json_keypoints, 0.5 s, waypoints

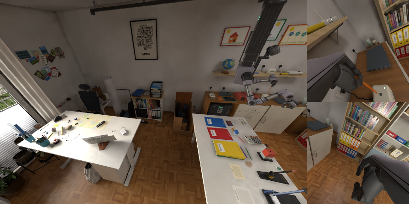R 520 -290 329, -8 10 -99, 96 27 -5, 8, tips 16 30 109, 22 63 110, 5 43 74, -11 40 66, -27 37 59. L 574 571 275, 6 5 -100, -68 -73 -8, 0, tips 15 -38 124, 21 -51 126, 5 -52 125, -12 -42 58, -28 -39 53. Base. Camera -275 -2045 1220, -48 67 -57, 83 55 -6
{"right": {"points": [530.2, -302.0, 448.0, 506.5, -293.6, 329.8, 533.8, -286.1, 328.3], "thumb": [15.7, 29.8, 108.6], "index": [22.3, 63.2, 110.0], "middle": [5.0, 43.1, 74.1], "ring": [-11.3, 40.1, 65.7], "little": [-27.0, 37.4, 59.5]}, "left": {"points": [567.4, 565.3, 394.1, 567.5, 564.1, 273.7, 581.1, 578.7, 275.3], "thumb": [14.8, -38.1, 124.3], "index": [20.7, -50.8, 125.7], "middle": [5.0, -51.6, 125.1], "ring": [-11.6, -42.0, 58.4], "little": [-27.5, -39.4, 53.3]}, "base": [0.0, 0.0, 0.000]}

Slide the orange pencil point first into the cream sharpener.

{"right": {"points": [529.3, -302.1, 447.9, 505.6, -293.6, 329.8, 532.9, -286.1, 328.2], "thumb": [15.8, 29.8, 108.6], "index": [22.6, 63.2, 109.9], "middle": [5.0, 43.1, 72.7], "ring": [-11.4, 40.1, 65.8], "little": [-27.3, 37.4, 59.0]}, "left": {"points": [567.3, 565.0, 384.1, 567.5, 564.1, 263.7, 581.1, 578.7, 265.3], "thumb": [15.5, -43.2, 123.2], "index": [20.8, -47.1, 123.7], "middle": [5.0, -50.7, 124.8], "ring": [-11.6, -42.0, 59.4], "little": [-27.6, -39.3, 53.3]}, "base": [-0.1, 0.1, 0.000]}
